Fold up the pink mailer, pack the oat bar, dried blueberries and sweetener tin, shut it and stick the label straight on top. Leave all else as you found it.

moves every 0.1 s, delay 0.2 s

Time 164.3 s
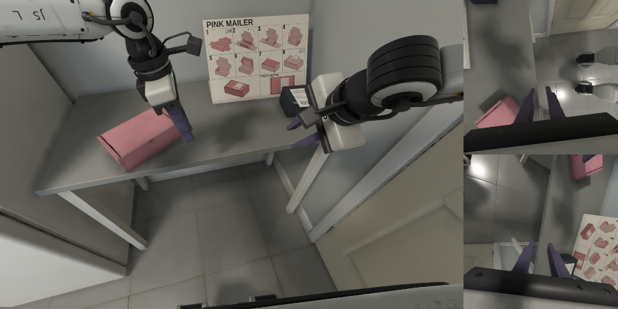C551 R540586338485586548476450583036e621517283 L473588338516599505529500404027e408510283 E494550

R521511552503504504500e497498503
R530511558505505502500e496498504
R538509559507505501500e496499504
R543505557508505500500e496497503
R545502551509504499500e496497503
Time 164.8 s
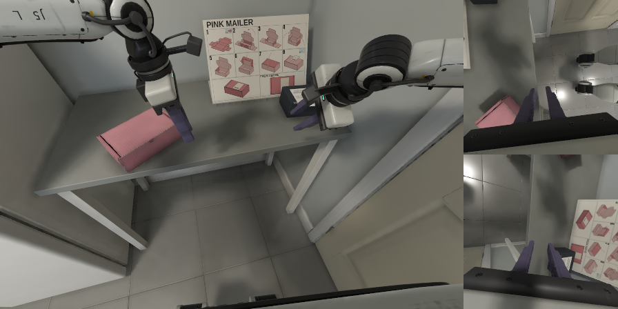C551 R550592365484584553485445582036e618515285 L473588338516599505529500404027e408510283 E494550

R541498542509503498500e497497502
R533497530507502497500e498498502
R520497517504502498500e499499501
R508499507502501499500
R502499502
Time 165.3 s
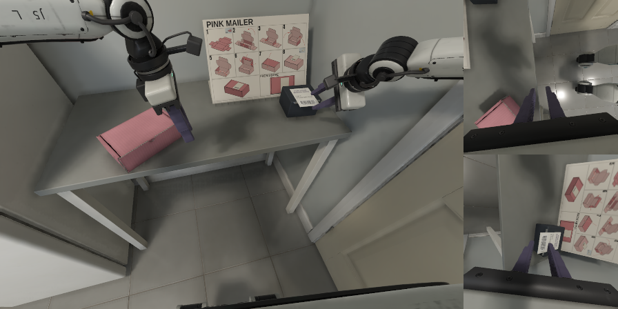C551 R569593387488577563488436576036e617514286 L473588338516599505529500404027e408510283 E494550

hold
hold
R498510507504500500500e501513504
R497520515507500501500e502527507
R497525518508500501500e501530507
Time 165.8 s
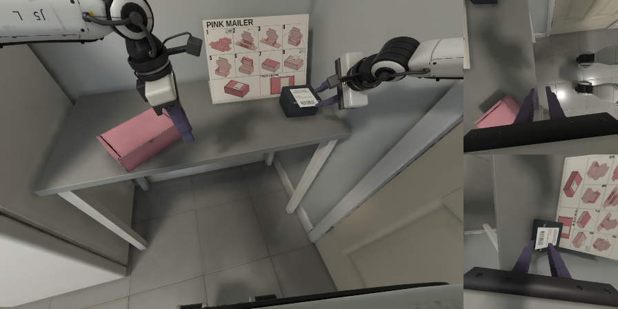C551 R571594390490574567488433573036e617516287 L473588338516599505529500404027e408510283 E494550

R497521518508500501500e499529507
R497516516507500501500e499526505
R498511513505500501494e499519503
R499502507
R499494503501500501484
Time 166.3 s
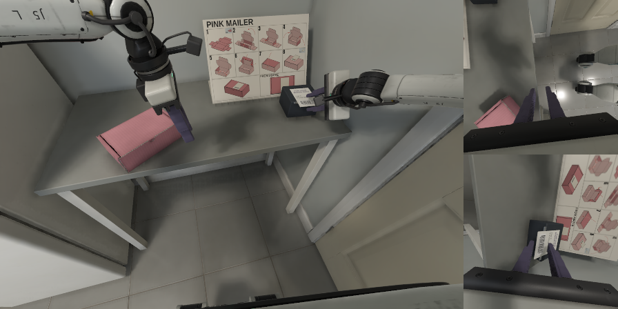C551 R569604398488565575490424564036e616530291 L473588338516599505529500404027e408510283 E494550

R500491501
R500491502501500500500
R500495504501500500479
hold
R500499499500500500500
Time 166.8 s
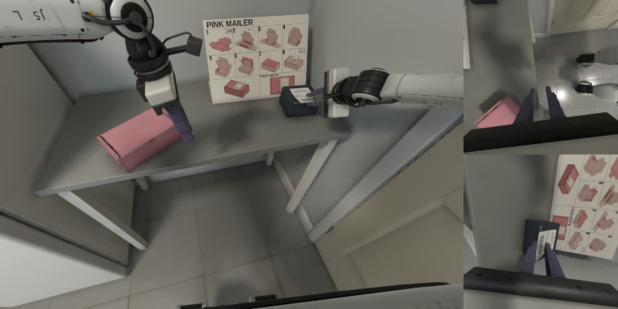C551 R569601399488564576490423563000e616529290 L473588338516599505529500404027e408510283 E494550

R500501499
hold
hold
R500495500
R500488502
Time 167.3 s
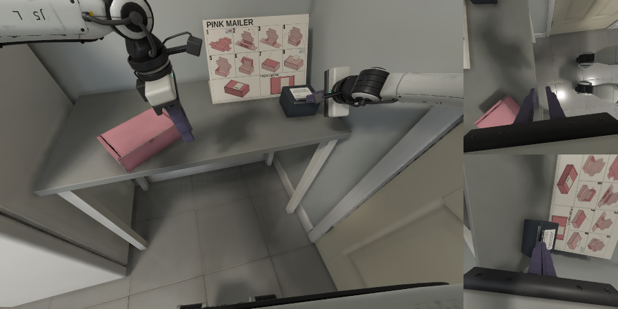C551 R569600400488564576490423563000e616529290 L473588338516599505529500404027e408510283 E494550

R499478504
R499473506
R499469509e496484501
R499465509e495482501 L497500501500499500500
R499463505e498484498 L482500505501495499500
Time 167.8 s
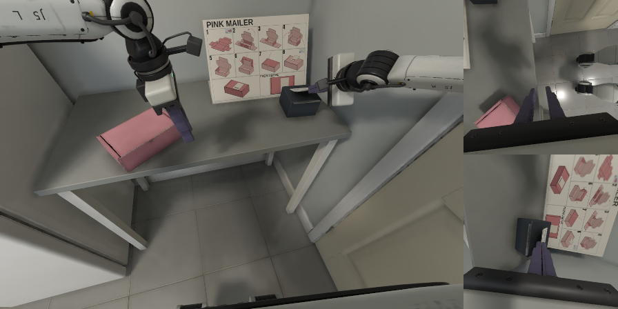C551 R569589402488564576490423563000e615524290 L473588338516599505529500404027e408510283 E494550

R496465500500499500500e500486496 L466501509502491497500
R477478494500497500500e496490501 L459501510502489497500
R457493489500494500500e491493506 L458501511501489497500
R448500488500493500500e487495510 L459501512501489497500
R447500488500492500500e485495511 L458501511502489497500
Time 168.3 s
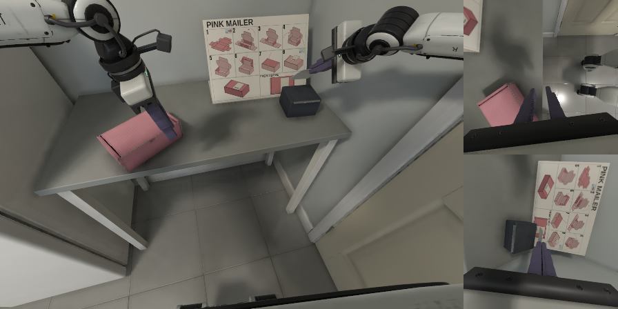C551 R559575401484564575487423563000e613517291 L456588342519598511544501410027e397512276 E494550

R446500487500492500500 L458501511502489497500
R446500487500492500500 L458501511502489498500
R446500488500492500500 L458501512502489498500
R446501487500492500500e478496513 L458500512502489497500
R447500487500492500500e476495513 L458501511502489497500
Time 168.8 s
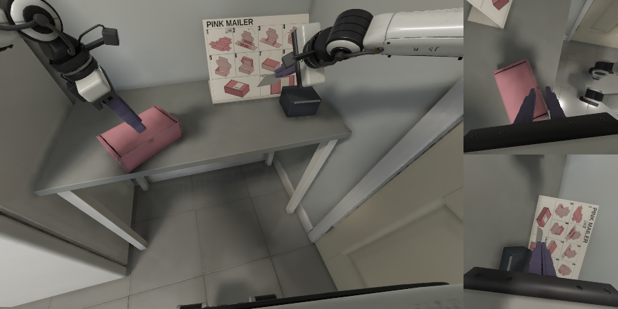C551 R530575393474564572478423560000e603515297 L433588347521596518562501421027e387516267 E494550

R447499487500492500500e474496513 L460501511502489497500
R447500487500492501500e473499513 L464501510501490498500
R447500488500492501500e472499512 L470500508501492499500
R447500487500492500500 L483500505
R447500486500492500500 L494500502501498500500
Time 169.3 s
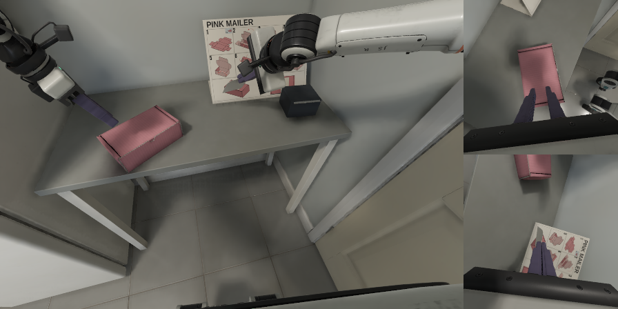C551 R501575385463564567469423556000e589513303 L413589352522594525575500434027e382519262 E494550

R447499487500492500500
R447499487500492500500 L500500500500500500500
R447500487500492501500e465501506
R448500487500492501500
R448499487500492500500
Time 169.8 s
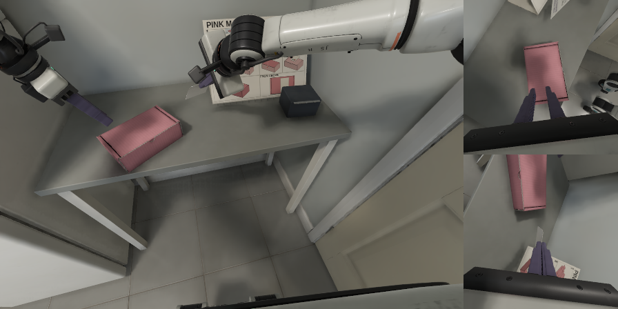C551 R472575377454565561461424552000e570514308 L411589353522594526576500435027e382519262 E494550

R447499486501492500500
R447499486501493500500
R448500487500493500500
R448502487500492501500
R453506488500493501500
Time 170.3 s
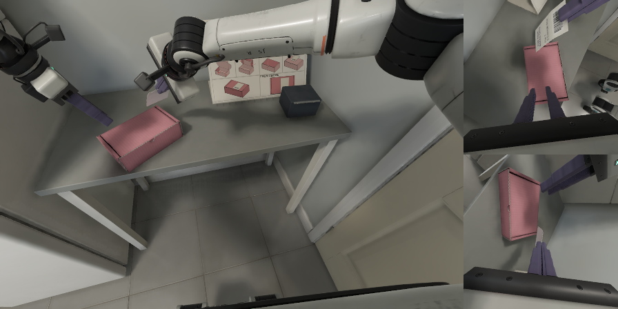C551 R446575370447565555455424546000e554516308 L411589353522594526576500435027e382519262 E494550

R469514492500495501500
R486520497
R496515500
R499505500501500500500
hold
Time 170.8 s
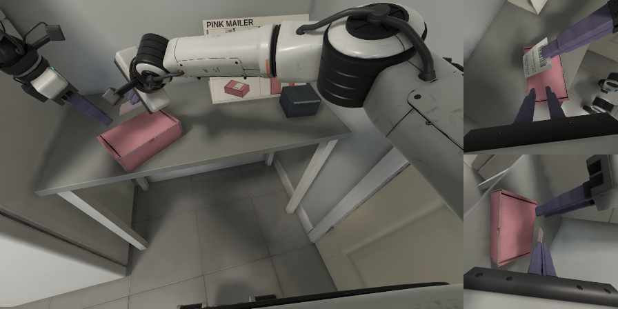C551 R429582366442564549451424542000e538525306 L411589353522594526576500435027e382519262 E494550

hold
hold
hold
hold
R501500501
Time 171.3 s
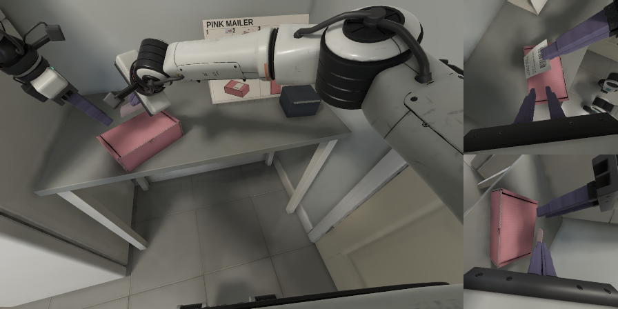C551 R429582366442564550451423542000e538525306 L411589353522594526576500435027e382519262 E494550

hold
hold
hold
R499504501500501500500
R499507502
R500508501500501500500
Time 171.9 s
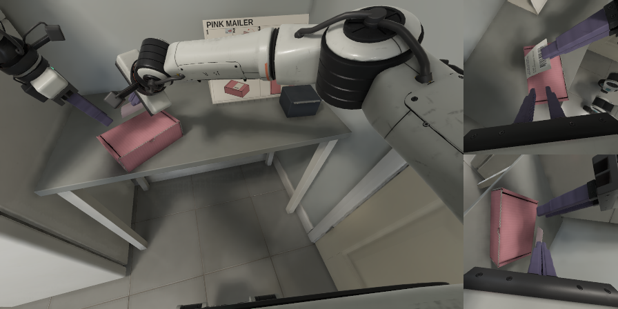C551 R429582366442564550451423542000e537525306 L411589353522594526576500435027e382519262 E494550

R501508500
R503508497e501497500
R505508496e504497501
R507509495
R507512493 L503500503
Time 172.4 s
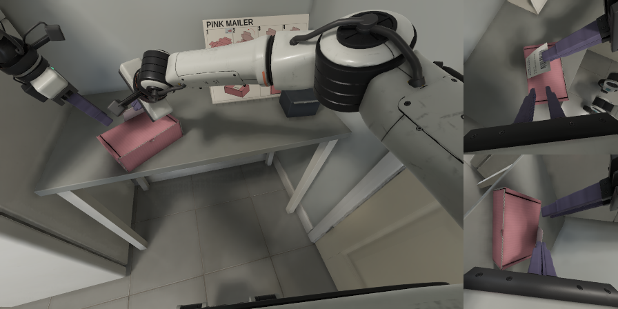C551 R430587365442564551452423542000e538525306 L411589353522594526576500435027e382519262 E494550

R507514493 L515502516
R508516494 L528505531500501500500
R507518495 L534509539
R506518495 L532512537
R504517496 L523523526
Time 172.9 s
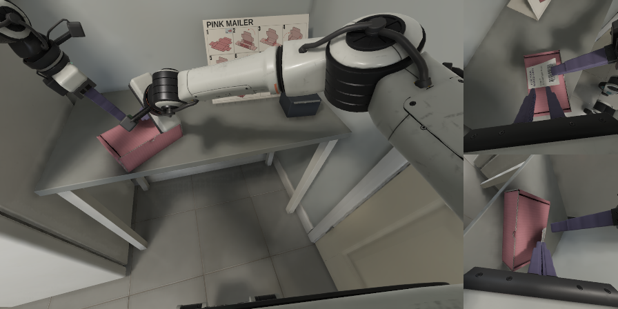C551 R434595362442564551452423542000e541528307 L421591364523594525575499434027e391521274 E494550

R503516497 L512534514
R501511498 L503533506
R500503499500500500516 L500525502e502508502
R500498499 L500513500
R500495498
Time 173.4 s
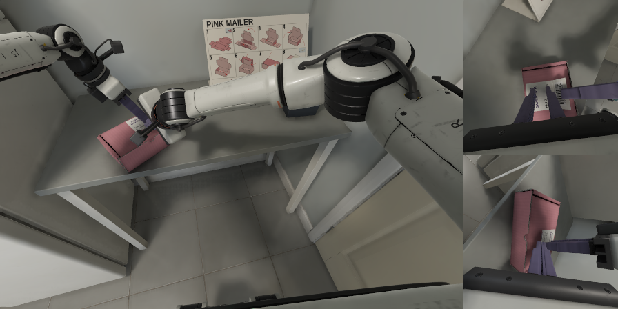C551 R436601361442564551452423542000e543532308 L427604372523594526576500435027e400528282 E494550

R504492495
R509490490
R513490490
R511492490499500499484
R502497500496500496500
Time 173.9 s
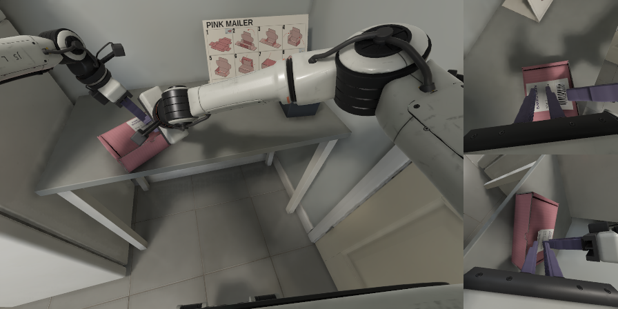C551 R439597358442564551452423542016e547528309 L427604372523594526576500435027e400528282 E494550

R491503510494500493500e475491494
R486511512495500495500e472501494
R488516510
R494519507500500500500
R497518504
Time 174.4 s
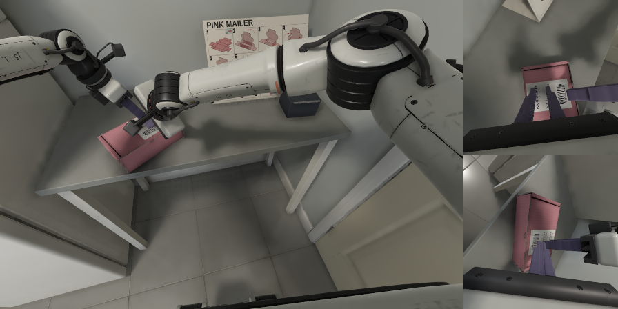C551 R436600360447571546447430547000e539528307 L427604372523594526576500435027e400528282 E494550

R498512502
R499505501
hold
hold
R508484497499500499531 L497488495499501501503
R518467495498500498540 L494469489498501501517
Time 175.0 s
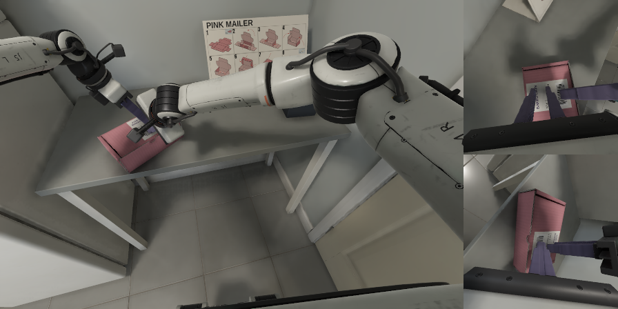C551 R435604361447570547447429546000e538531307 L427604373523594526576500435027e399528282 E494550

R530462502497500497540 L488461476498500502500
R537470508495500495540 L483470462496500504531
R540476513494500494536 L479479456495500504500
R539479513494500494528 L479481455495500504520
R533482511495500495500 L479481454495500504500
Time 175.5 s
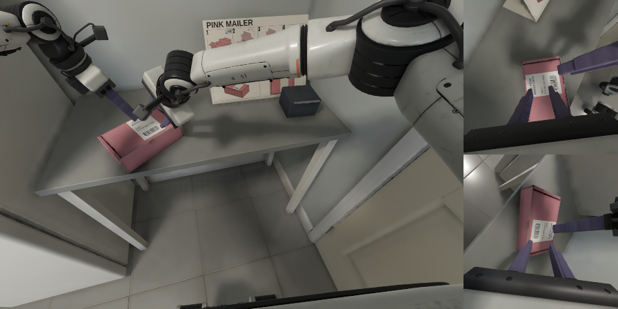C551 R449590362451576543443435550062e552519309 L422590360519596522575501434058e389517271 E494550

R525487509497500496500 L480483456494500504508
R513494505498500497500 L483486463495500503500
R504498502499500499500 L487489473496500503500
L492494485
hold
